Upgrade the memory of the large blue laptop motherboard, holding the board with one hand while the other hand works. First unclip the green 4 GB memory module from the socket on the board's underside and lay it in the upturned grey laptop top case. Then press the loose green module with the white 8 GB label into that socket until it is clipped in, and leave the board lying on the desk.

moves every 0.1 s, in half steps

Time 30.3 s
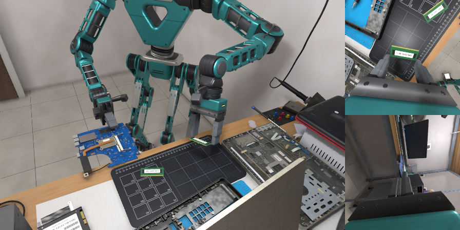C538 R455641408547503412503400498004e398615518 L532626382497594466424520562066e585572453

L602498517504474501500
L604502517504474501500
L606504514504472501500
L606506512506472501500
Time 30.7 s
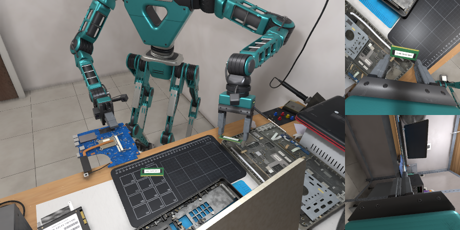C538 R455641408547503412503400498004e398615518 L555626386503595469413517546066e597568462

L601508511506474501500
L595508512504474501500
L581504510504478501500
L566504507504482501500
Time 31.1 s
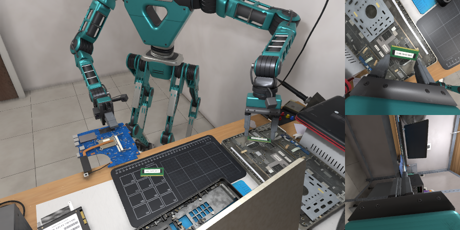C538 R455641408547503412503400498004e398615518 L575628389507596474405515529066e603565469

L548504506502488500500
L529502505502492500500
L514500502
hold
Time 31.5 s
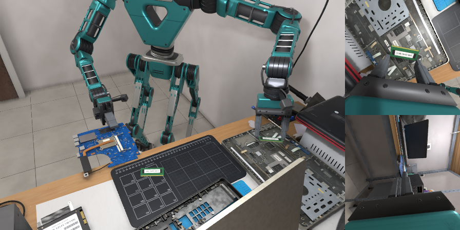C538 R455641408547503412503400498004e398615518 L583628390508597476404514523066e604564471

hold
hold
L498504500504500501500
L498510500509500503500
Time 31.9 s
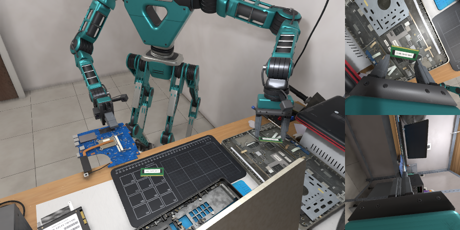C538 R455641408547503412503400498004e398615518 L582629390508597478404513523066e604564471

L500518500517498503500
L502524500523498504500
L500528500527498505500
L500530500529498505500
